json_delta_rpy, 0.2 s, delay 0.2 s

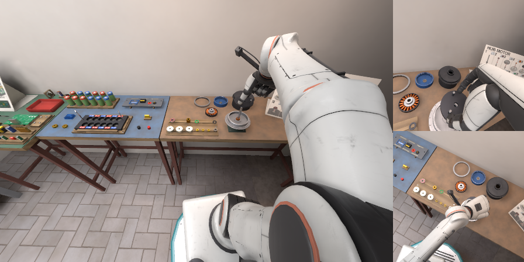R 518 -170 1043, 20 20 -96, 65 -76 -2, 41, tips 21 25 177, 22 110 178, 9 64 89, -14 61 79, -31 59 72. Base. Head -9 49. Camera 18 144 1415, 65 -10 -75, -15 -99 0

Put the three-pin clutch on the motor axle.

{"arm": {"position": {"x": -0.7, "y": 0.1, "z": -9.4}, "grip": 0.19}}
